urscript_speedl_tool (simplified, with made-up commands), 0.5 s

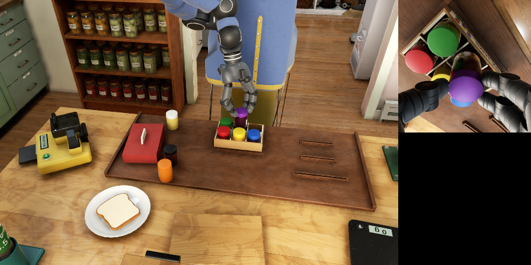R 129 712 1025, 16 95 -26, 81 2 58, 36, tips 0 -30 176, 15 29 178, -15 28 178. Base. Camera 1714, -2 62 78, 100 3 0

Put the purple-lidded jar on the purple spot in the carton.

speedl(in_tool([0.023, 0.002, 0.075, 0.00, 0.00, 0.00]), a=5)
rq_move(219)
set_thumb([0.000, 0.000, 0.000])
set_index([0.000, 0.000, 0.000])
set_middle([0.000, 0.000, 0.000])
set_base([0.000, 0.000, 0.000])
